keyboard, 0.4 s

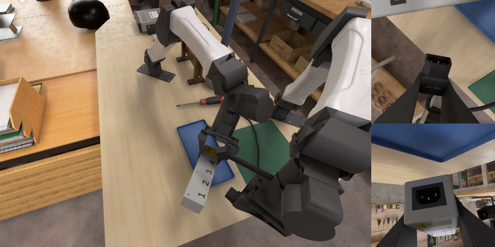R 63 463 196, -39 59 -71, 91 12 -40, 50. L 128 446 80, -21 95 -24, 65 32 69, 29. Camera 553, -1 82 57, 100 1 0

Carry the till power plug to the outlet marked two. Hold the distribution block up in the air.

R> a19 r6 s21 k4 e9 j2 x10 L> a60 r16 s16 k2 q6 j5 x10
